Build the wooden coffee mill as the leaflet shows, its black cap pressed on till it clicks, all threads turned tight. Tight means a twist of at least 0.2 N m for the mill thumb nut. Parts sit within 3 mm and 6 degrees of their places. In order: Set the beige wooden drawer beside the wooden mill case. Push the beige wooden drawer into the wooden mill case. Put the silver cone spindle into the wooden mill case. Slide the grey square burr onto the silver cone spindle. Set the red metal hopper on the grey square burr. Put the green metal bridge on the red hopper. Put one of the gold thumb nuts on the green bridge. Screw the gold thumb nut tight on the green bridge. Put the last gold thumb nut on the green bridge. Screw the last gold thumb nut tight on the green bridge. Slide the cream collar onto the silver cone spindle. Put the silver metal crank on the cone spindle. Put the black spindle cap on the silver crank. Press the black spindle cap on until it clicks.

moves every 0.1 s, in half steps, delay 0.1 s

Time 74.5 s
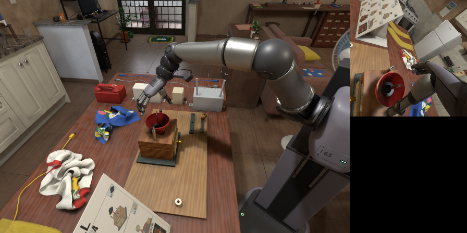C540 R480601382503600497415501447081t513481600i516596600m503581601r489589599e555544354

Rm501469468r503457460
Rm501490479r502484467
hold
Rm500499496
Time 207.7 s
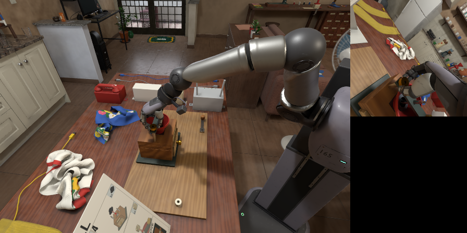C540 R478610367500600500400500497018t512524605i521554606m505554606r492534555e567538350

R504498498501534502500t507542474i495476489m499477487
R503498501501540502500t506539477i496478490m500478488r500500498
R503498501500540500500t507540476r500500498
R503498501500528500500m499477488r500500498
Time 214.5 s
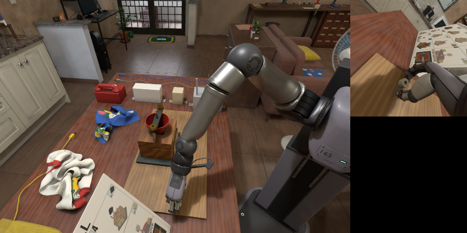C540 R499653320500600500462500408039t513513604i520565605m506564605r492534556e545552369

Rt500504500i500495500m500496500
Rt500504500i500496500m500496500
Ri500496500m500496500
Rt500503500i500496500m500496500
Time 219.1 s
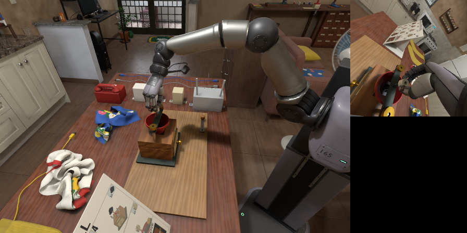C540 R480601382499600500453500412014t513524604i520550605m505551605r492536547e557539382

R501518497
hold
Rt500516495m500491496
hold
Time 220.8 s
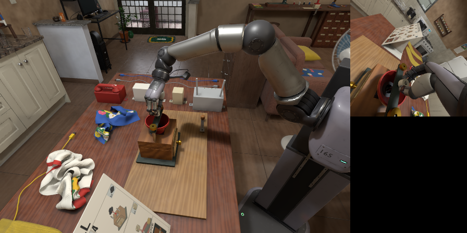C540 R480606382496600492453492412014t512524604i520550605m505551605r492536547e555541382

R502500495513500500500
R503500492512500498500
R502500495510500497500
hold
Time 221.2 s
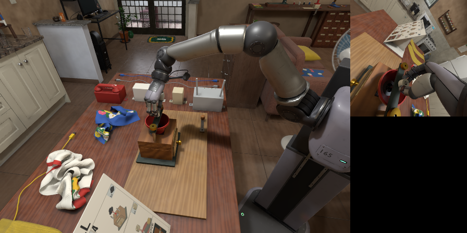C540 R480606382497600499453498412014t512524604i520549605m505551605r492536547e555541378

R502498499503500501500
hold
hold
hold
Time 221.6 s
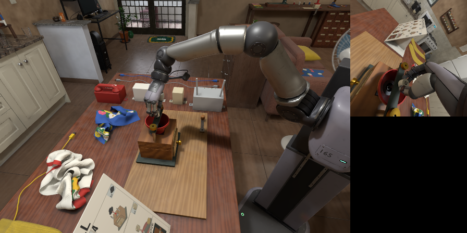C540 R480606382497600501453499412014t512524604i520549605m505551605r492536547e555541377

hold
R502506499
R502512499
R502516499
R502514499
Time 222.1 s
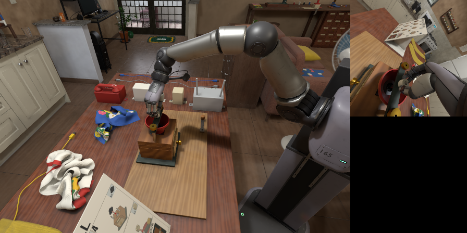C540 R480607382497600501453499412014t512524604i520549605m505551605r492536547e555541377

R502510499
hold
hold
hold
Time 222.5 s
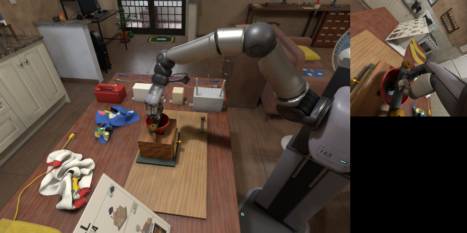C540 R480610382497600501453499412014t512524604i520549605m505551605r492536547e554541378

Rt500512497i499495499m500493497
Rt500504499i500498499m500498499
Rt500499500i500501500m500501500
Rt500498500i500502500m500502500
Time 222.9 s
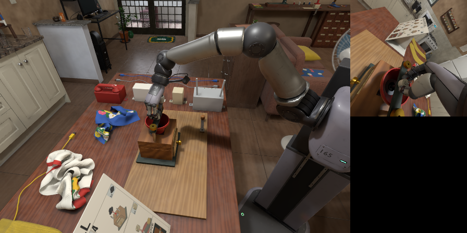C540 R480610382497600501453499412015t512523604i520550605m505552605r492536547e554541378

Rt500497500i500503500m500503500
Rt500496500i500504500m500504500
Rt500491500i500512500m500511500r500499504
Rt500494500
Rr500500505
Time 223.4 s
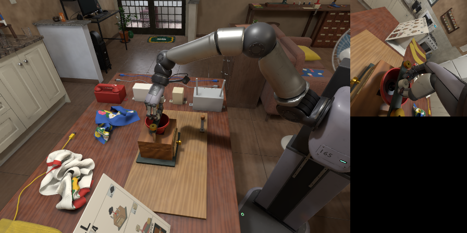C540 R480610382497600501453499412027t512518604i520556605m505558606r492535548e554541378

Rt501499500r500499505
Ri500501500
Rr500499503
R504494498
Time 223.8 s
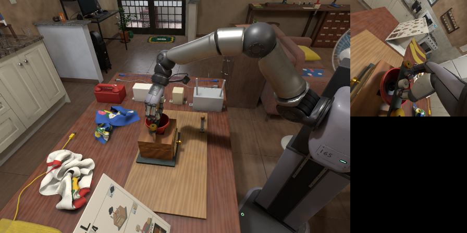C540 R480610382497600501453499412037t512514604i520564605m505564606r492534553e554541378

R504474498
R504452500500502500500
R511438508500508500500
R523438518500514500500
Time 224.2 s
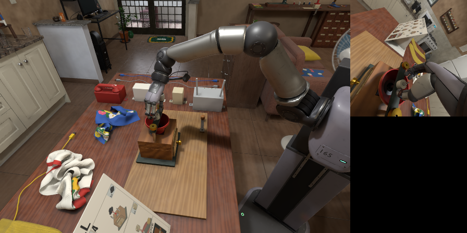C540 R480606382497600501453499412038t513514604i520564605m505565606r492534555e555540377

R539456532500526500500e538472482
R554478544499534498500e538474464
R563492551499540498500e532480449
R566498553499542498500e531484452
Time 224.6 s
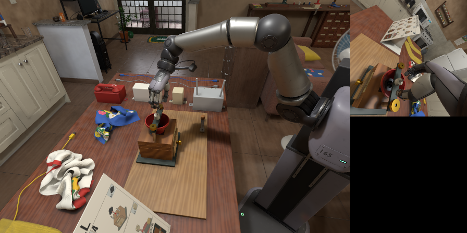C540 R485598387498600501442499419038t513514604i520564605m505565606r492534555e561536375

R564498554500544500500e530486457
R564498554500544500500e523492458
R565498556500544500500e521494462
R566500553501542497500
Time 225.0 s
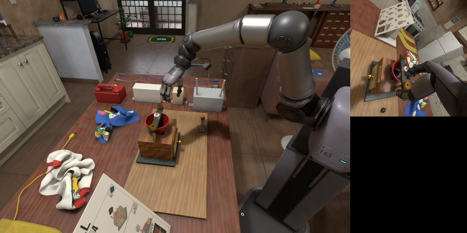C540 R497598397498600501423499437038t513514604i520564605m505565606r492534555e567533367

R564498554501542497500
R564500554499542498500
R564506553500542500500e519492488
R563518551500542500500e511496490
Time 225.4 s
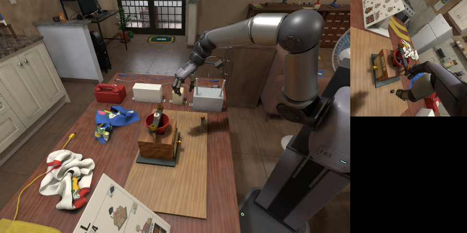C540 R508598406499600501409500459038t513514604i520564605m505565606r492534555e571531363

R555544546501538497500
R551572541501534497500e479510507
R547596539499530498500e460518514
R544608538500530500500e454520529
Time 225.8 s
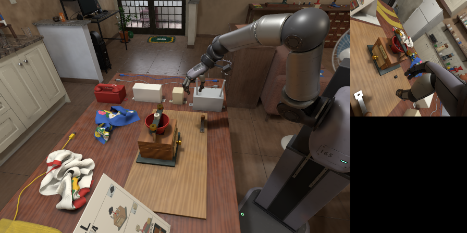C540 R517603414499600501402500479038t513514604i520564605m505565606r492534555e572531362

R544612536502530499500e457518547
R545612535502528499500e445526551
R545610535500528500500e435538552
R540604533500526500500e437544556
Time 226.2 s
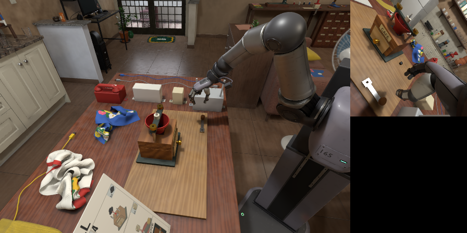C540 R525625422500600500400500499038t513514604i520564605m505565606r492534555e563534369

R528588524502520499500
R518566513502512499500
R512538505
R506516499500502500500
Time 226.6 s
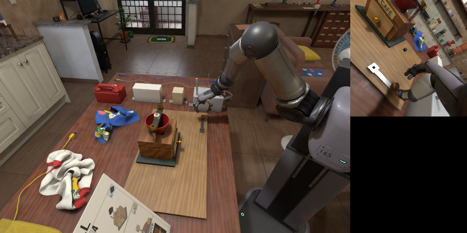C540 R531641427500600501401500512038t513514604i520564605m505565606r492534555e554541378

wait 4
R500498500
hold
hold
hold
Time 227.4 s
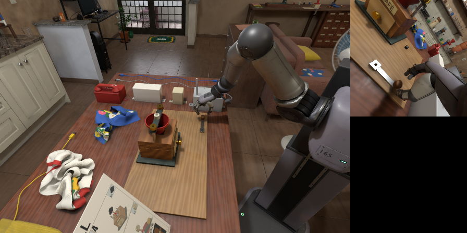C540 R531643427500600501401500513038t513514604i520564605m505565606r492534555e553542379

hold
hold
R501500497
hold
hold
R499498498
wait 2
R501512497
R501526497
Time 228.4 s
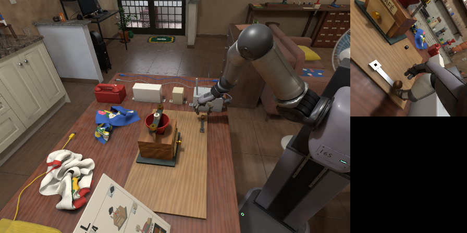C540 R531643427500600501401500513038t513514604i520564605m505565606r492534555e553542379

R501534497498500501500
R501532497
R502522499
hold
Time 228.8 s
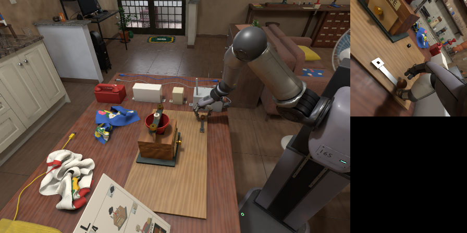C540 R531648427500600500401500513038t513514604i520564605m505565606r492534555e551545383

hold
hold
Rt500504500i500496500m500495500
Rt500505500i500495500
Rt500505500i500495500m500495500
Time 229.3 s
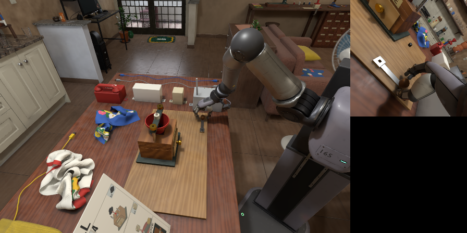C540 R531650427500600500401500513036t513515604i520563605m505563606r492534555e550546384

Rt500504500i500495500m500494500
Rt500504500i500495500m500494500
Rt500504500i500495500m500494500
Rt500504500i500495500m500494500
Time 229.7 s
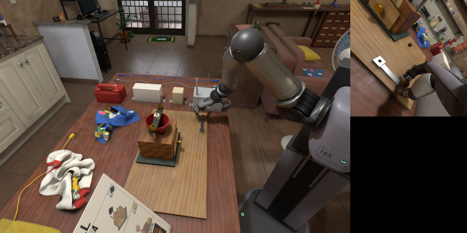C540 R531650427500600500401500513023t513520604i520556605m505556606r492534555e550546384

Rt500504500i500495500m500494500
Rt499500500i500495500m500499499
Rt500501500i500498500m500498499
Rt500507498i499498499m500496498r500500499
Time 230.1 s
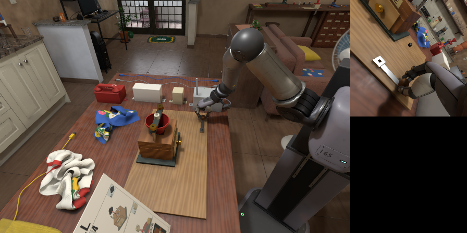C540 R531650427500600500401500513017t513522605i520551606m505551606r492534555e550546384

Rt501513497i499496498m500494498r500500497
R501494497
R501476497
R501450497m500494498r500500498
